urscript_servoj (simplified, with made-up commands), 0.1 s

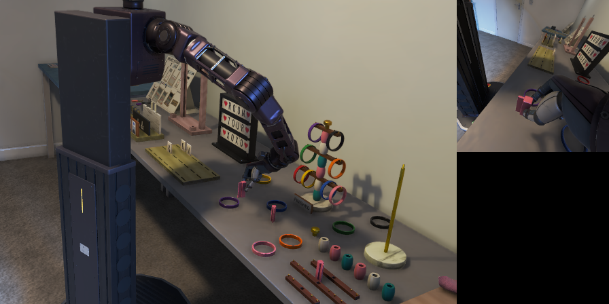R joints -14 74 -34 79 132 -59 -93, 203 -368 97, -37 20 -91, 47 88 0, 3, tips 13 28 104, 14 49 105, 6 37 54, -8 33 49, -18 33 44. Torso joints 784. Base. Camera -969 -1150 738, 76 55 -35, 61 -79 6
servoj([-0.2363, 1.2895, -0.5953, 1.3753, 2.3022, -1.0305, -1.6162])
rq_move(246)
set_thumb([0.013, 0.028, 0.104])
set_index([0.014, 0.049, 0.105])
set_middle([0.006, 0.037, 0.054])
set_ring([-0.008, 0.033, 0.049])
set_little([-0.018, 0.033, 0.044])
set_torso([0.784])
set_base([0.000, 0.000, 0.0000])

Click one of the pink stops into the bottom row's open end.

servoj([-0.1560, 1.2616, -0.6382, 1.4160, 2.3187, -0.9052, -1.4437])
rq_move(255)
set_thumb([0.014, 0.037, 0.101])
set_index([0.015, 0.041, 0.102])
set_middle([0.006, 0.038, 0.053])
set_ring([-0.008, 0.034, 0.049])
set_little([-0.018, 0.034, 0.043])
